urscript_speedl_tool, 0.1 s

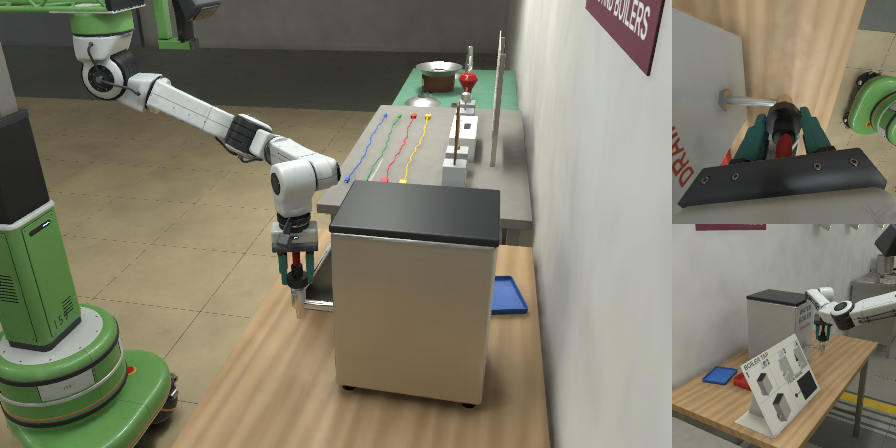R -101 682 1124, 0 100 0, -100 0 -3, 44. Base. Camera 888, -1 44 90, 100 3 0

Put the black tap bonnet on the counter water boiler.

speedl(in_tool([0.002, -0.006, 0.019, 0.00, 0.00, 0.00]), a=5)
rq_move(161)
set_base([0.000, 0.000, 0.00])
